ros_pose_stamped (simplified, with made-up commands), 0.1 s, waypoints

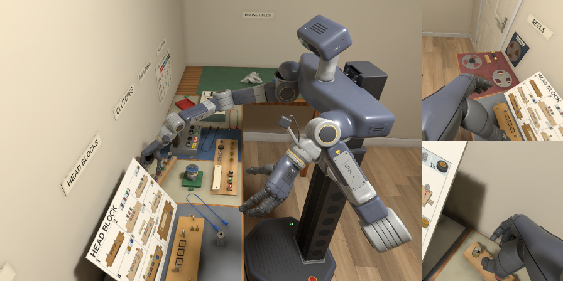R 698 -46 119, 2 28 -96, 100 -8 0, 21, tips 15 21 124, 15 72 125, 6 43 75, -10 40 66, -21 39 60. L 376 395 418, 67 -37 -65, -28 -93 24, 96, tips 15 12 123, 21 -106 124, 4 -106 125, -13 -107 122, -28 -104 102. Base. Camera 514 922 972, -7 -80 -59, -100 9 -1
right_pose: {position: {x: 0.6979, y: -0.0459, z: 0.1195}, orientation: {x: -0.726, y: -0.673, z: -0.102, w: 0.097}}
right_gripper: {position: 0.0211}
right_thumb: {thumb_x: 0.0147, thumb_y: 0.0214, thumb_z: 0.1242}
right_index: {index_x: 0.0149, index_y: 0.0716, index_z: 0.1251}
right_middle: {middle_x: 0.0061, middle_y: 0.0433, middle_z: 0.0746}
right_ring: {ring_x: -0.0100, ring_y: 0.0401, ring_z: 0.0664}
right_little: {little_x: -0.0214, little_y: 0.0394, little_z: 0.0599}
left_pose: {position: {x: 0.3761, y: 0.3955, z: 0.4177}, orientation: {x: 0.904, y: -0.086, z: 0.384, w: 0.167}}
left_gripper: {position: 0.0960}
left_thumb: {thumb_x: 0.0150, thumb_y: 0.0120, thumb_z: 0.1231}
left_index: {index_x: 0.0211, index_y: -0.1056, index_z: 0.1242}
left_middle: {middle_x: 0.0040, middle_y: -0.1062, middle_z: 0.1253}
left_ring: {ring_x: -0.0126, ring_y: -0.1069, ring_z: 0.1215}
left_little: {little_x: -0.0282, little_y: -0.1044, little_z: 0.1022}
base: {forward: 0.0000, left: 0.0000, turn_left: 0.000}

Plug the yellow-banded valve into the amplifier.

right_pose: {position: {x: 0.7006, y: -0.0433, z: 0.1129}, orientation: {x: -0.726, y: -0.674, z: -0.103, w: 0.095}}
right_gripper: {position: 0.0214}
right_thumb: {thumb_x: 0.0148, thumb_y: 0.0211, thumb_z: 0.1243}
right_index: {index_x: 0.0147, index_y: 0.0719, index_z: 0.1251}
right_middle: {middle_x: 0.0061, middle_y: 0.0433, middle_z: 0.0747}
right_ring: {ring_x: -0.0102, ring_y: 0.0403, ring_z: 0.0659}
right_little: {little_x: -0.0215, little_y: 0.0393, little_z: 0.0602}
left_pose: {position: {x: 0.3755, y: 0.3951, z: 0.4176}, orientation: {x: 0.904, y: -0.086, z: 0.384, w: 0.166}}
base: {forward: -0.0004, left: -0.0002, turn_left: 0.000}
